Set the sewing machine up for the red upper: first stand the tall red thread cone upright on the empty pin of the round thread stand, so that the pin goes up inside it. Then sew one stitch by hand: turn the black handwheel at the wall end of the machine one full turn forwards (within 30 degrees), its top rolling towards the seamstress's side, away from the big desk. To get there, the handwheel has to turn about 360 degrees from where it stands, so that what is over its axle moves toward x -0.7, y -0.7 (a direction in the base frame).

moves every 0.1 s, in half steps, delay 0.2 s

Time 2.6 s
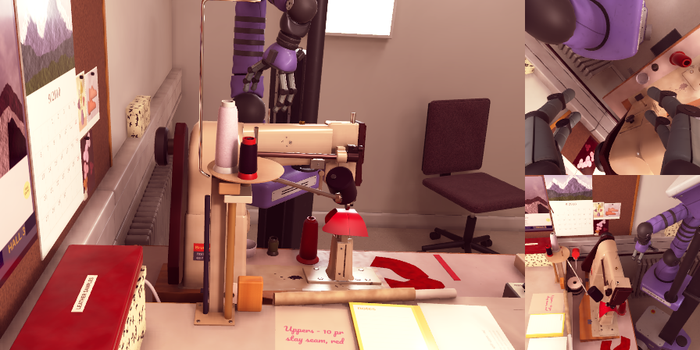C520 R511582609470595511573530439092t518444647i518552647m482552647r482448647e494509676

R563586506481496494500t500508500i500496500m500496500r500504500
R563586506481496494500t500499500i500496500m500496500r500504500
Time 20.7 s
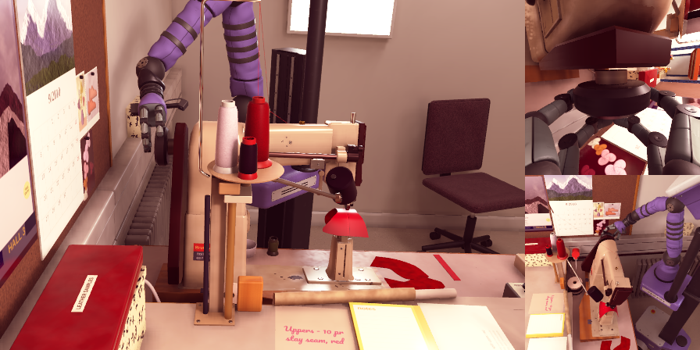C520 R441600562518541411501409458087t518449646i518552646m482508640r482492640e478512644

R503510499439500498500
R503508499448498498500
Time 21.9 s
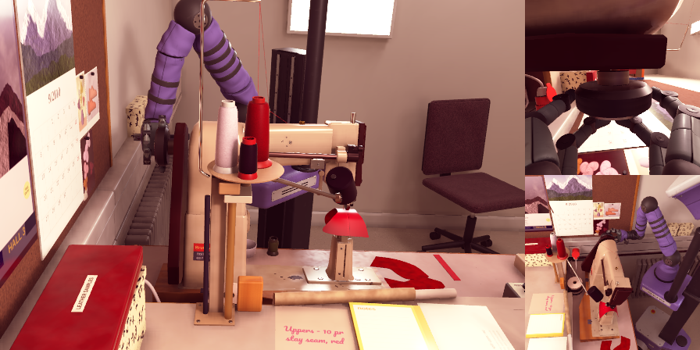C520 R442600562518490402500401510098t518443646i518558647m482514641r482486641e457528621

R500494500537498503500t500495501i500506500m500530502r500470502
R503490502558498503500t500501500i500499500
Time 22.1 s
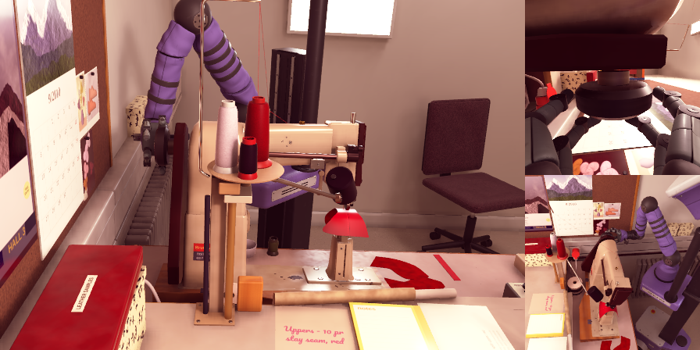C520 R442600561519493402499400507117t518435646i518568647m482537646r482464646e460525624

R503490499574500503500t500504500i500497500m500507499r500493499
R500490500576502504500t500504500i500496500m500503499
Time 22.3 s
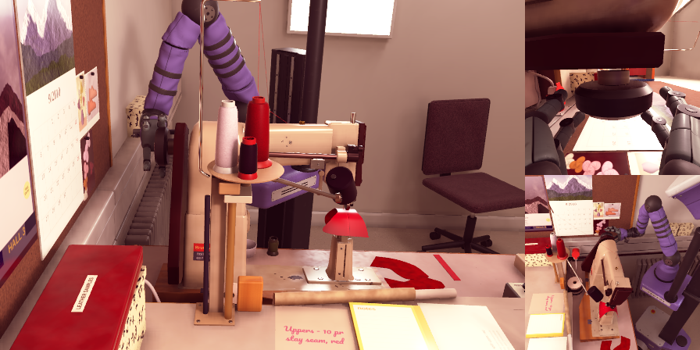C520 R442600561520510402500400490124t518432647i518572647m482556648r482444647e469517632

R497492498571502504500t500504500i500496500
R493492496569502505500t500504500i500496500r500499500
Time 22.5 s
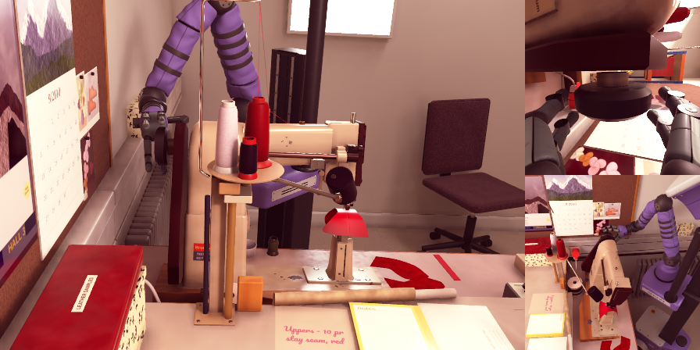C520 R443600561520537409502407463118t518435647i518569647m482560647r482441647e480512644

R497492494569502505500i500496500
R499494493570502503500i500496500
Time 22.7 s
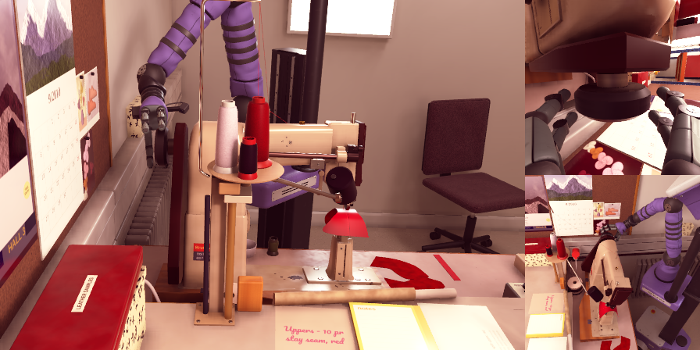C520 R442600561519560422503420440113t518437647i518566647m482560647r482440647e484510649

R499498493574500503500i500497500
R499500493580500504500i500498500
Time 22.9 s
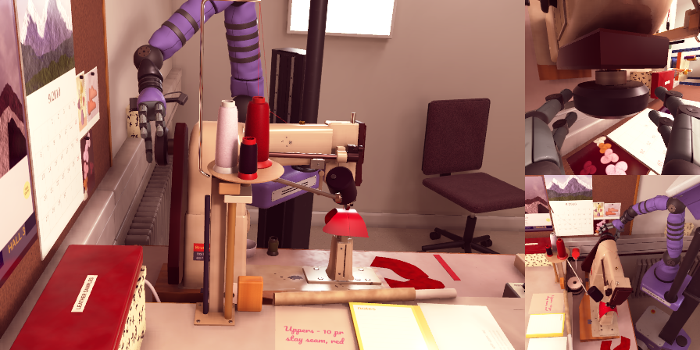C520 R442599561518578440504438422109t518439647i518564647m482561647r482439647e485510647

R498500492582502505500
R499502493582502505500e498556366
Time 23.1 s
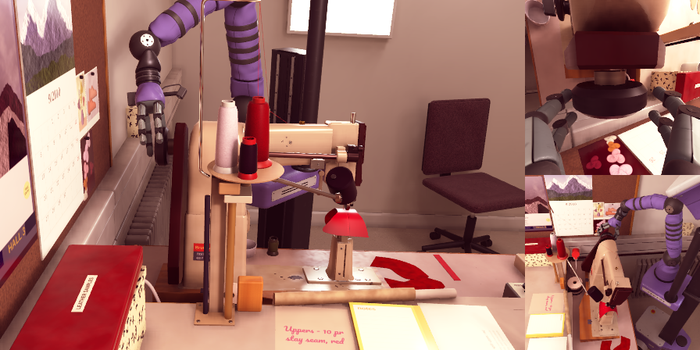C520 R442599561516594471506470405106t518439647i518562647m482561647r482439647e484513637

R501504494580502504500
R502506492574502503500t500504500i500496500m500495500r500504500
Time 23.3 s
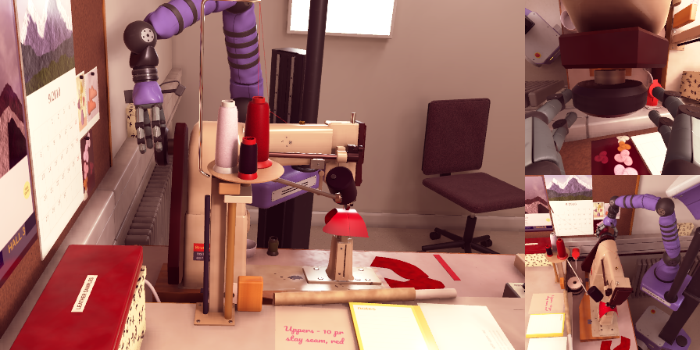C520 R441599561514599493505493400106t518439647i518561647m482561647r482439647e484518623

R500506496562502501500t500509500i500491500m500490500r500510500
R501504498544500500500t500511500i500489500m500488500r500512500
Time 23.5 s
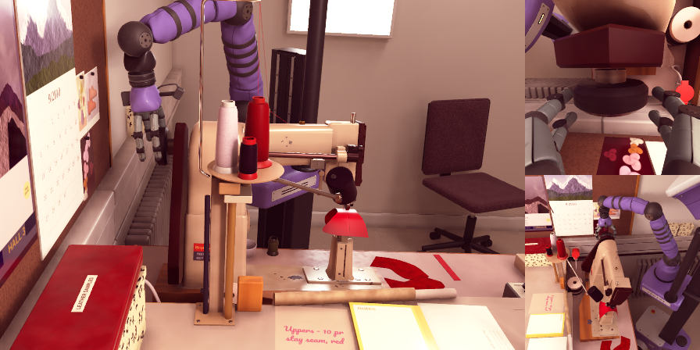C520 R442599560512597522505522403106t518439647i518561647m482561647r482439647e483527609

Rt500506500i500489500m500488500r500512500
Rt500495500i500488500m500488500r500512500
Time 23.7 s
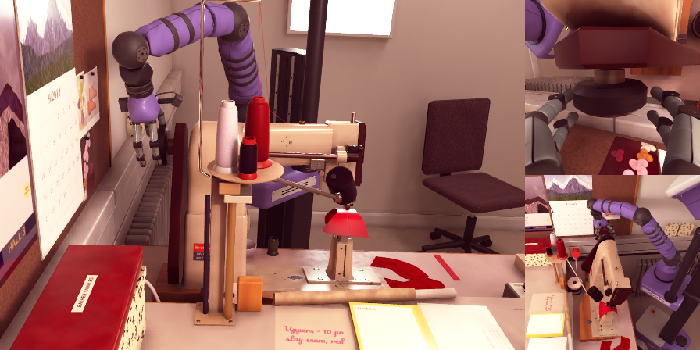C520 R441599560511589545504545411093t518445647i518554647m482552646r482447647e482534601

Ri500501500m500488500r500512500
Rt500502500i500495500m500496500r500504500
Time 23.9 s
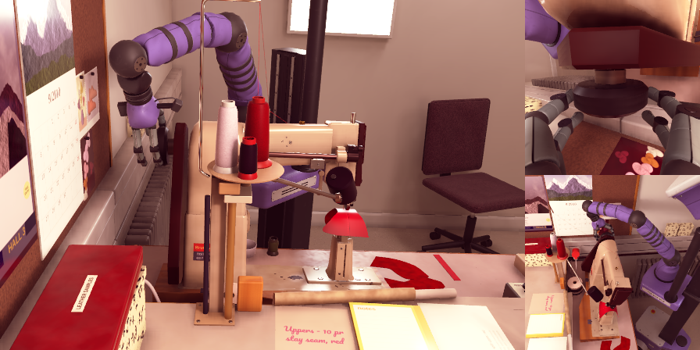C520 R442599561511588546504546411090t518445647i518552647m482547646r482452647e481535600

Rt500519500i500475498m500480497r500519497
R500500504494500499500t500533498i500457492m500465490r500535490
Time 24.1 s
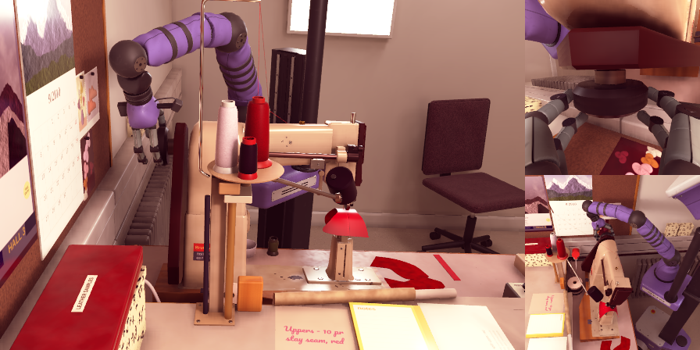C520 R442599560511588546504546411094t518442647i518551647m482540646r482460647e481535600

R500498504480500498500t500536496i500448487m500460486r500541486
R499498506464500498500m500474490r500526490
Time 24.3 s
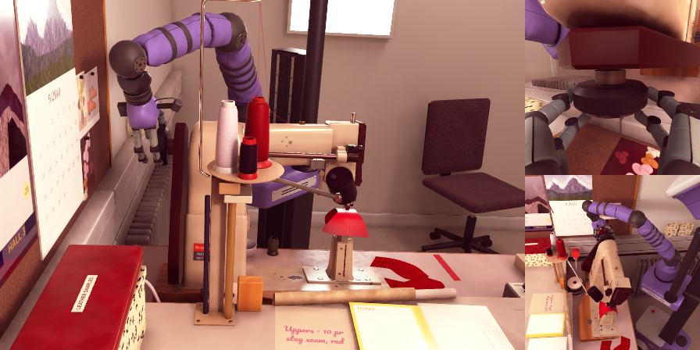C520 R442599561512589545504545411088t518446647i518550646m482524644r482475644e481534601

R500498509451500497500t500544491i500442481m500483493r500517493
R500498509441500499500t500542492i500444483m500490497r500509497
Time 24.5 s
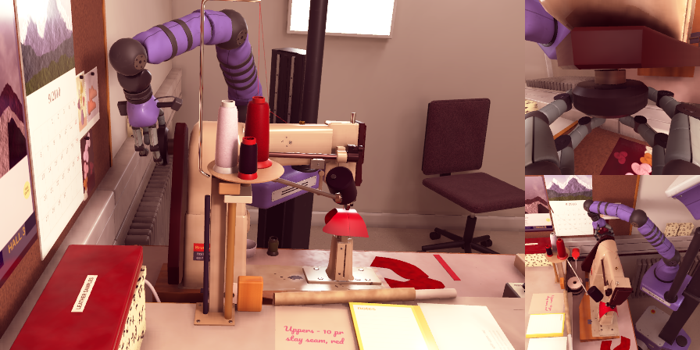C520 R442599561512592537505537407087t518447647i518550646m482506637r482494637e482529606

R500498509436500498500t500540493i500446485m500492498r500508498
R500500509437500497500t500537494i500448487m500495498r500506498
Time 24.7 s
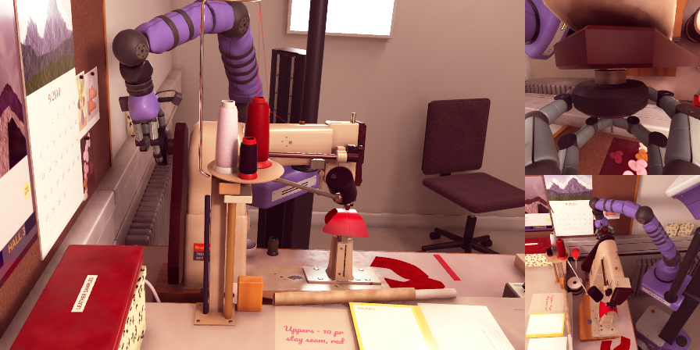C520 R442599561513597518505518402086t518447646i518550646m482505638r482494638e483521618

R500502509439498498500t500535495i500451488m500497499r500504499
R501502507439498498500t500533496i500453490m500498499r500502499
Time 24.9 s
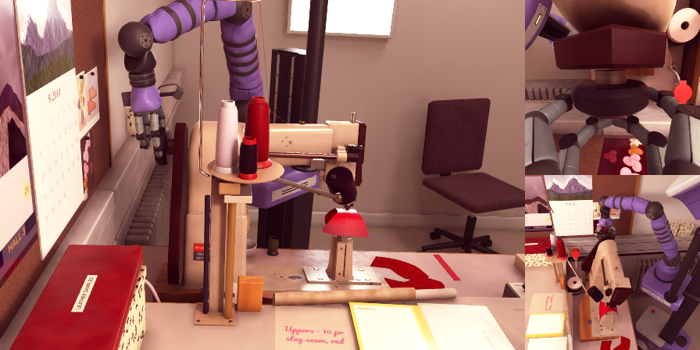C520 R442599561515598489505488401087t518448646i518550646m482505639r482494639e484515629

R501504507437500497500t500532497i500454491m500499500r500501500
R501504507437500497500t500531497i500455491m500499500r500501500
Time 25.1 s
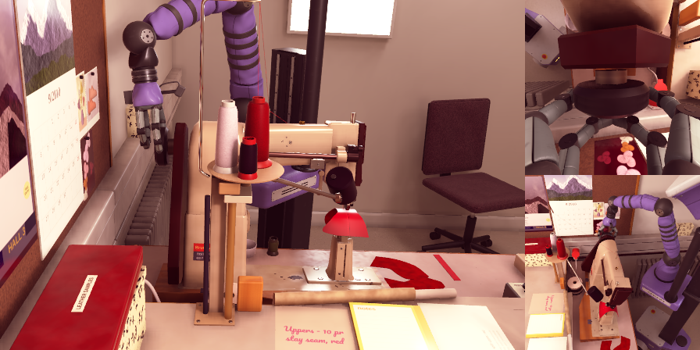C520 R442599561516593467505465406087t518448646i518551646m482506639r482493639e484512640

R501506505439498498500t500530497i500456491m500500501r500499500
R501508505439498498500i500456492
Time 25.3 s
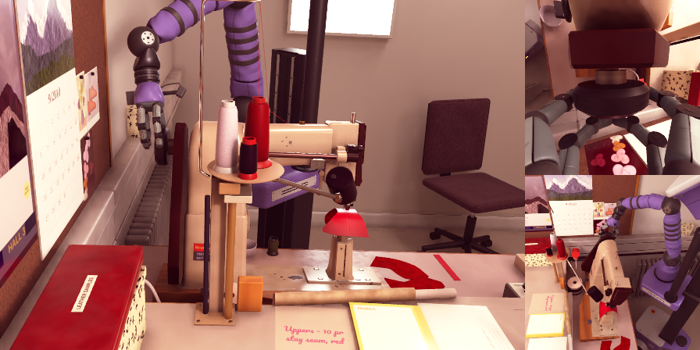C520 R442599561517582445504444417087t518448646i518551646m482506640r482493640e485510647

R503508506437498497500t500529497i500457492
R502510504437498497500m500500499
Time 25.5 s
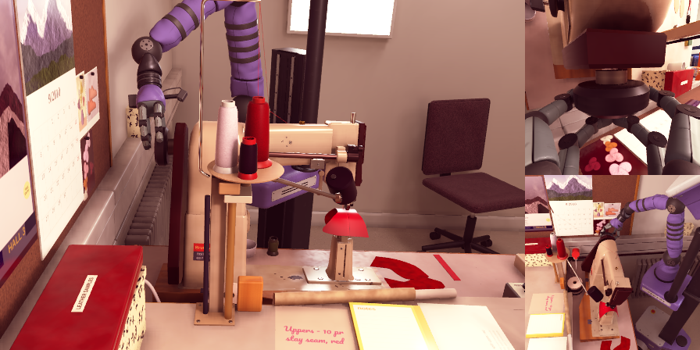C520 R442599562518567428503427432087t518448646i518551646m482507640r482492640e484510649

R503510502437498497500e452522436
R502508501436500498500
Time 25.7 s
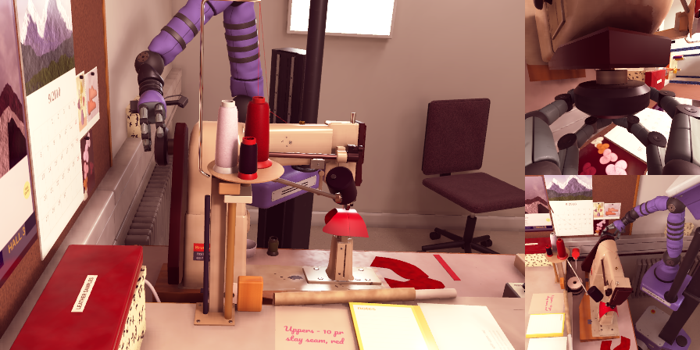C520 R442600562519548415502413451087t518449646i518552646m482507640r482492640e480511647

R503508499436500498500t501529497i500454491m500499499r500502499
R501508498441498499500
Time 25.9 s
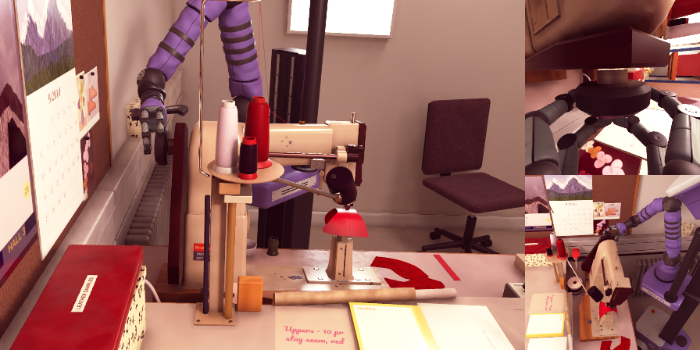C520 R442600562519533407501406467087t518449646i518552646m482507640r482492640e474514638

R501508498453498498500i500453491m500498499r500503499
R503506499464500498500t500518500i500470498m500499500r500501500
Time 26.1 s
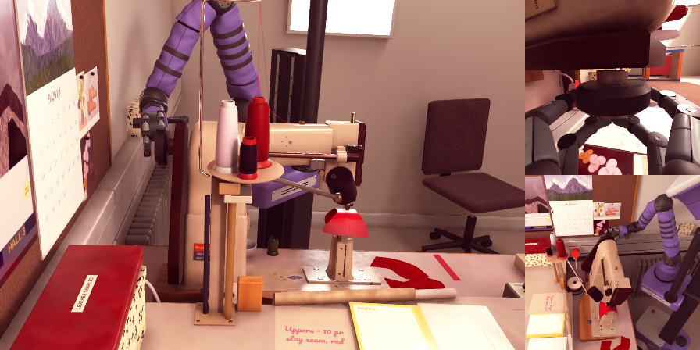C520 R441600562519506402500400494087t518449646i518552646m482507639r482492639e464521629

R503504499480500498500t500503500i500495500m500499500r500499500
Rt500499500i500501500m500501500
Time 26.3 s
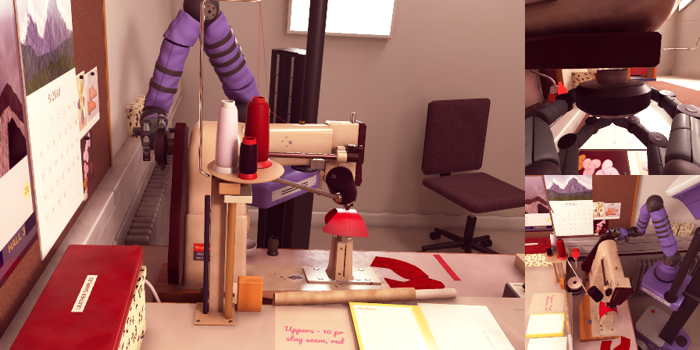C520 R441600562518493402500400507087t519449646i518552646m482507639r482493639e458526623

Rt500498500m500502500r500498500
Rt500497500i500500501m500503500r500497500
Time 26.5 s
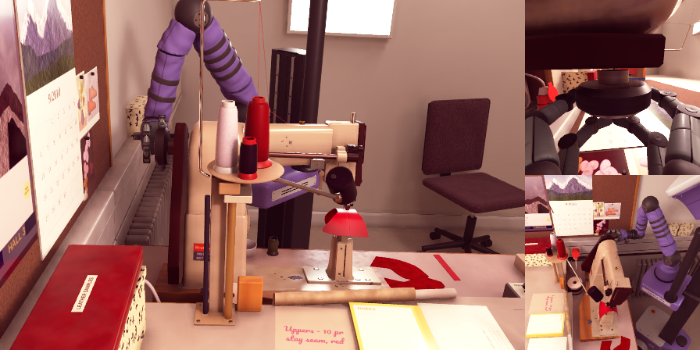C520 R441600562518491402500400510089t518449646i518555646m482507639r482492640e457527622

R500498500t500497500i500501501m500503501r500497501
Rt500494500i500505501m500514504r500486504
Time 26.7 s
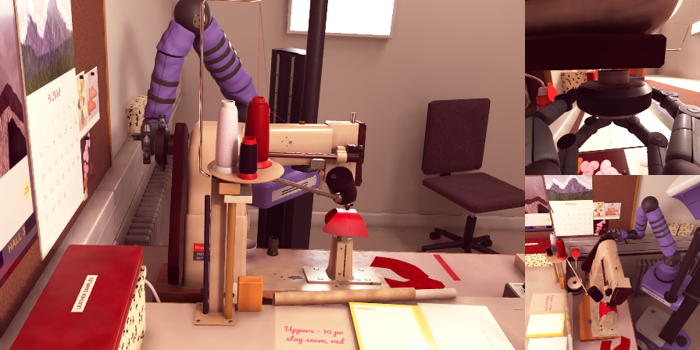C520 R442600562518490402499400510093t518447646i518556646m482508639r482491640e457528622

Rt500490500i500511500m500529506r500472506
Rt500487501i500514500m500540506r500461506
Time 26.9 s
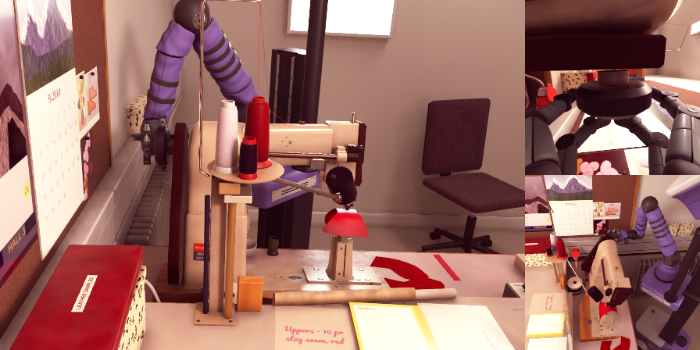C520 R442600562518490402499401510095t518445646i518557647m482510640r482489640e457528622

R500498500502500501500t500492500m500539503r500462503
R501496498515500502500i500504500
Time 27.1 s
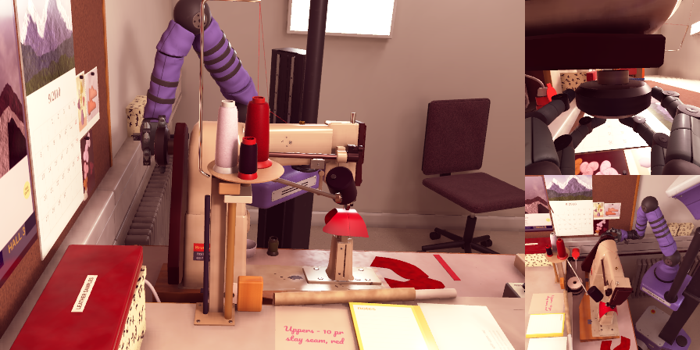C520 R442600562518490402499401510109t518439646i518564647m482527645r482472645e457528622

R501494498536500502500t500501500i500499500m500514499r500487499
R503492499556498502500t500503500i500497500
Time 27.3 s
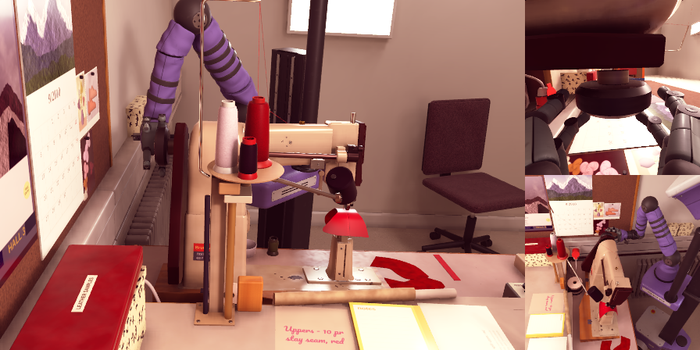C520 R441600562519492402500400508122t518433647i518571647m482552647r482448647e459525624

R503490499571500504500t500504500i500496500r500497500
R500490500576502504500t500504500i500496500m500501500
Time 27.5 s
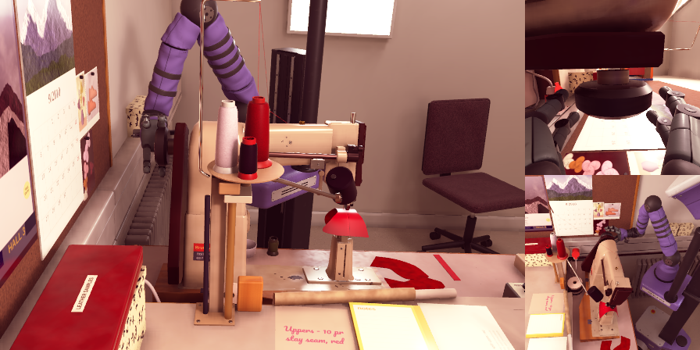C520 R442600561519509402500400491120t518434647i518570647m482559647r482441647e468518632

R498492499573502505500t500503500i500496500r500499500
R496494495570502503500i500496499
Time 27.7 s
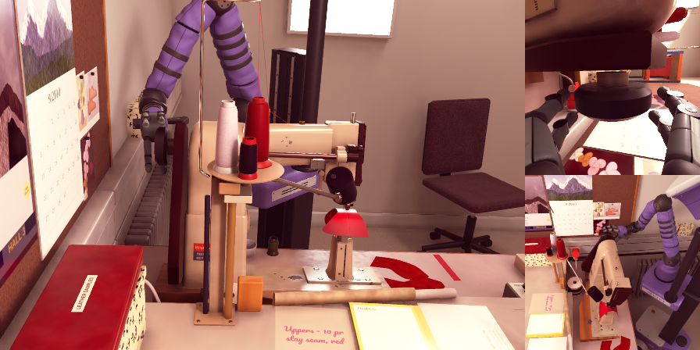C520 R443600562519542411502409458113t518437647i518567647m482561646r482439647e479512644

R497492494567502504500i500496499
R497494494569502505500i500497500
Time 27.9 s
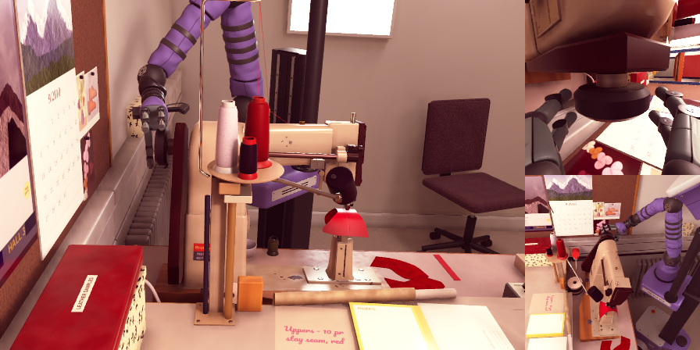C520 R442600561519563425503423436109t518439647i518564647m482561646r482439647e484510649

R498496492574502503500
R498500492580502504500
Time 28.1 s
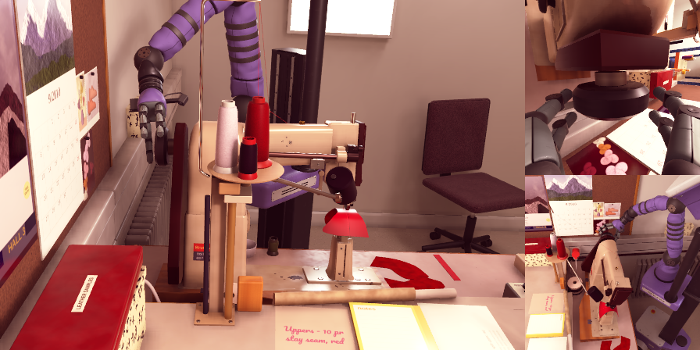C520 R442599561517581443504442419107t518439647i518561646m482561646r482439647e485510647

R499502493582502505500
R499502493580502504500e496552366
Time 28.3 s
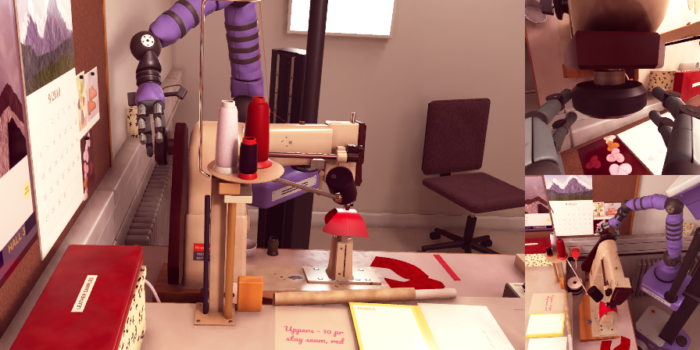C520 R442599561515594469505468405106t518439647i518561647m482561646r482439647e484512638

R499502493581502503500
R502504492577500502500t500503500i500497500m500495500r500504500
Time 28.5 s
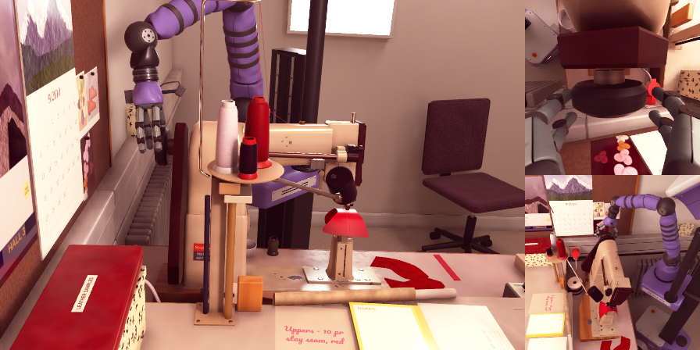C520 R442599561514599491505491401106t518439647i518561647m482561646r482439647e484518624

R503506495564500502500t500509500i500491500m500490500r500510500
R501504498544500500500t500511500i500489500m500487500r500512500
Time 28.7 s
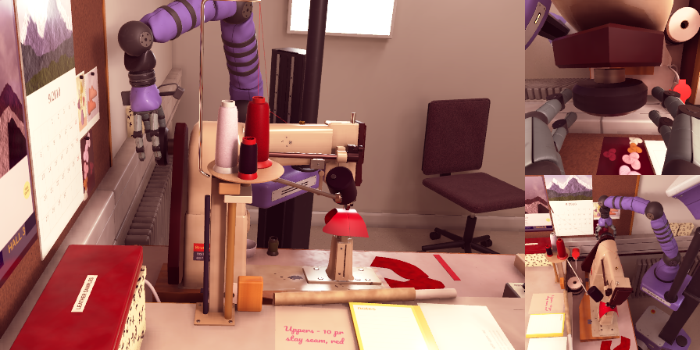C520 R441599560512597521504521402106t518439647i518561647m482561646r482439647e483526610

R501502503522500498500t500509500i500489500m500487500r500512500
Rt500495500i500489500m500487500r500512500
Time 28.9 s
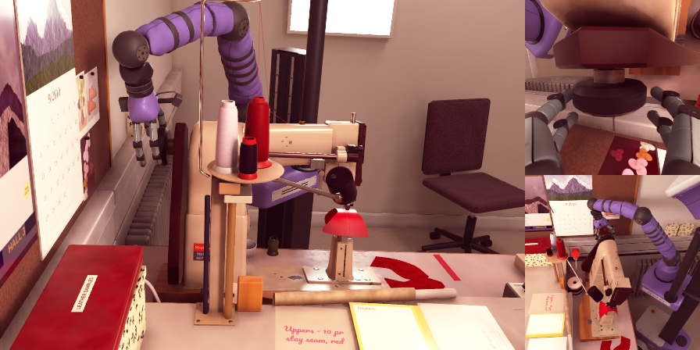C520 R442599560511590541504541409096t518444647i518556647m482554646r482445647e481534601

Ri500501500m500488500r500512500
Rt500501500i500496500m500497500r500503500
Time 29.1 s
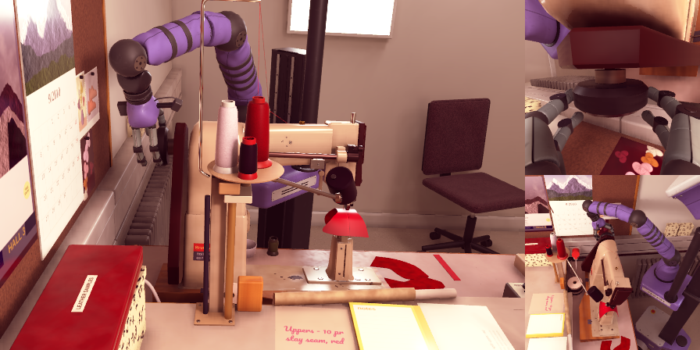C520 R442599561511588546504546411091t518445647i518552647m482545646r482454647e481535600

R501500503498500499500t500518501i500476499m500481498r500519498
R501500503494500499500t500532498i500457493m500466491r500534491
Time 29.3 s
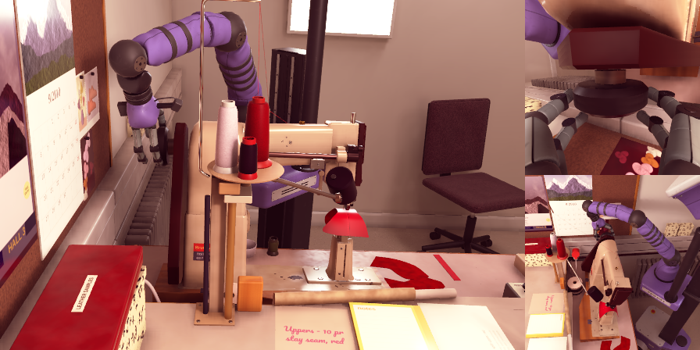C520 R442599560511588546504546411094t518441647i518552647m482539646r482460647e481535600

R500498504482500499500t500536496i500449488m500459486r500541486
R499498506468500500500m500473489r500527489
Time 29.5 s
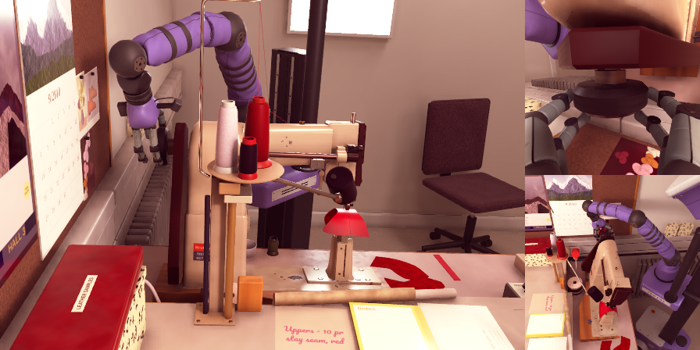C520 R442599560512588545504545411089t518446647i518550647m482532646r482467646e481534601

R501498507453500498500t500544491i500442481m500482492r500518492
R500498509442500497500t500542492i500444483m500490497r500510497
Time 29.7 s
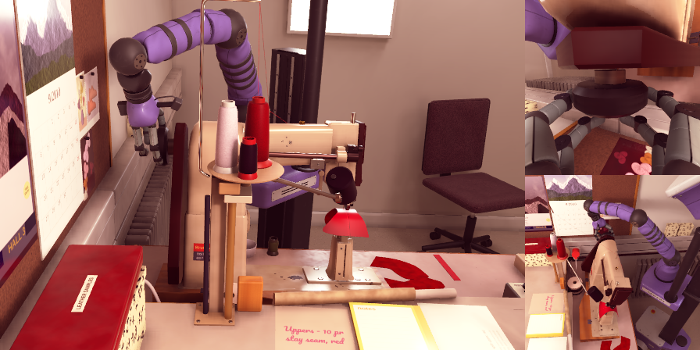C520 R442599561512592537504537407087t518447647i518550647m482506637r482493637e482529606

R500498509437500497500t500540493i500445484m500492497r500508498
R500500509436500498500t500538494i500447486m500493498r500507498
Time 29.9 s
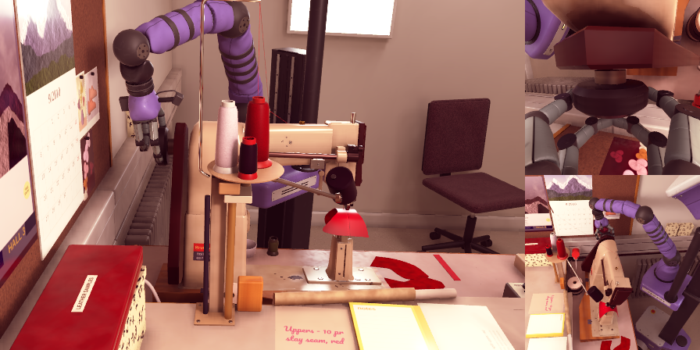C520 R442599561513597519505519402087t518447647i518550647m482505638r482494638e483521617

R501502507438500499500t500535495i500450487m500495498r500505498
R501502507439498498500t500534496i500452489m500497499r500503499
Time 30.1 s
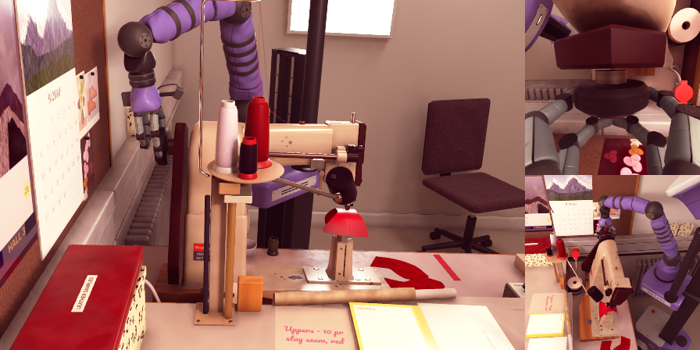C520 R442599561514598489504488401087t519448646i518550647m482505639r482494639e484515630

R501504507437498497500t500532496i500454490m500498499r500502499
R501504505437500497500i500455490m500499499r500501499
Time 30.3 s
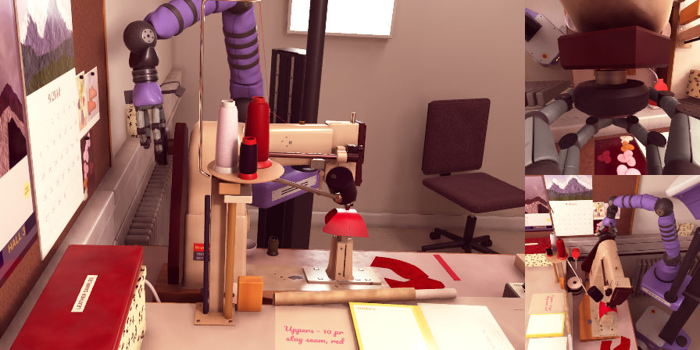C520 R442599561515593467505466406087t519448646i518551647m482505639r482493639e484512640

R501506505439500498500t500531497i500456491m500499500r500501500
R501508505439498498500
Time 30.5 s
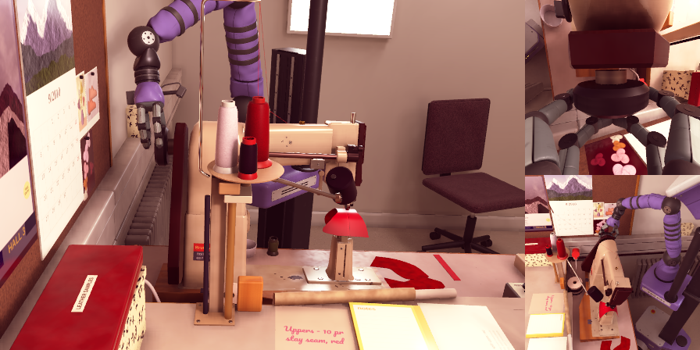C520 R442599561517582446504444417087t519448646i518551647m482506639r482493640e485510647

R502508504439498498500t500530497m500499500r500501500
R502510504439498498500
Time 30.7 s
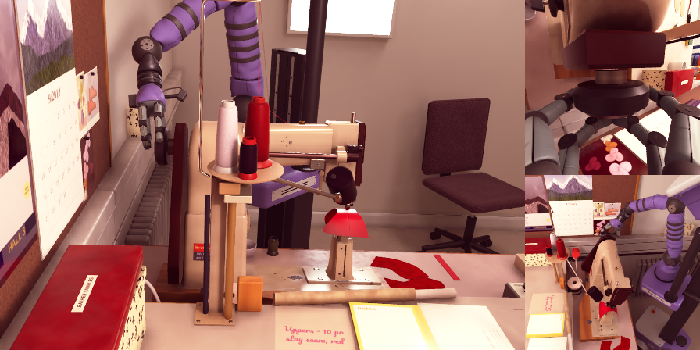C520 R442599562517568428503427432087t519448646i518551646m482506640r482492640e484510650

R503510502437498497500t500529497i500456492m500500499r500500499e452522438
R503510499436498498500t500528497i500456492
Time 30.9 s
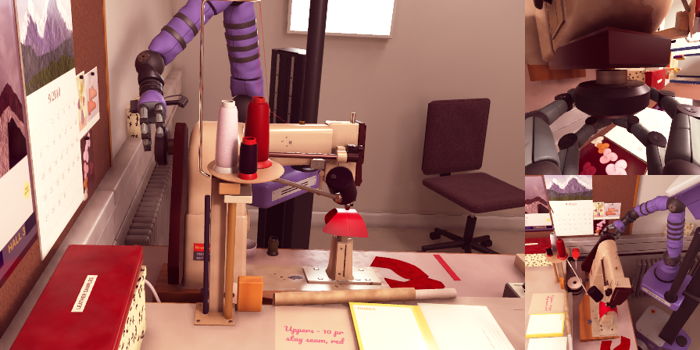C520 R442599562518554418502416445087t518448646i518552646m482506640r482492640e481511647

R503508499436498498500
R501508498439500498500t500529497i500454491m500499499r500501500
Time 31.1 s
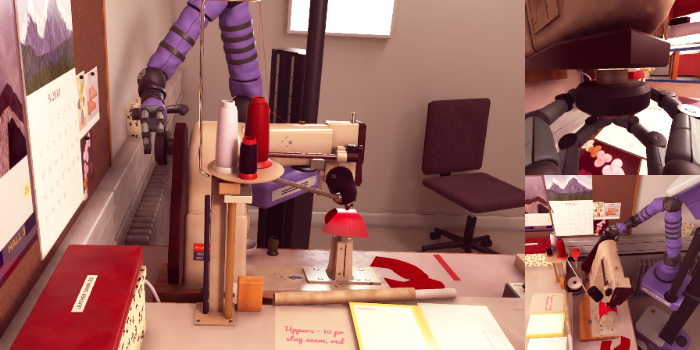C520 R442600562518533408501406466087t518449646i518552646m482507640r482492640e474514639

R501508498450500499500i500453490m500497499r500503499
R501506498463498500500t500520499i500468497m500498500r500502500
